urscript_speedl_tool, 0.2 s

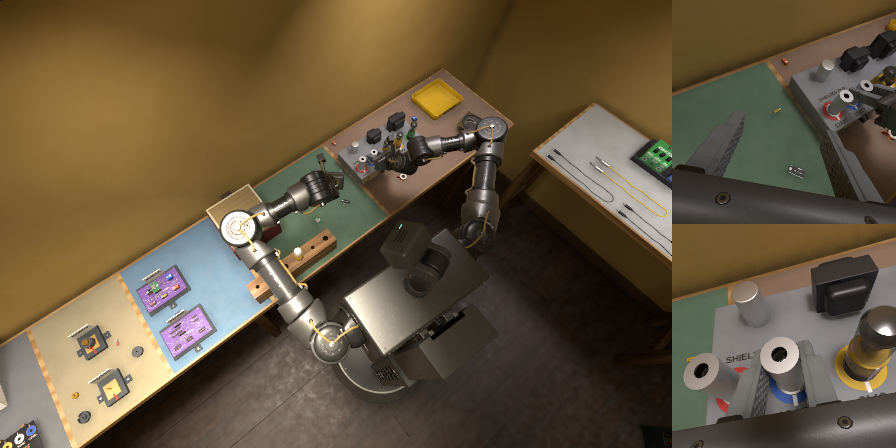R 162 1180 870, -47 60 65, 81 0 59, 27. L -20 1033 687, 5 64 77, 100 0 -7, 70. Base. Camera 1279, 0 91 42, 100 -1 0

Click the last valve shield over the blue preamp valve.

speedl(in_tool([-0.021, 0.003, 0.016, 0.00, 0.00, 0.00]), a=5) # right
rq_move(252) # right
speedl(in_tool([0.000, 0.000, 0.000, 0.00, 0.00, 0.00]), a=5) # left
rq_move(93) # left
set_base([0.000, 0.000, 0.00])
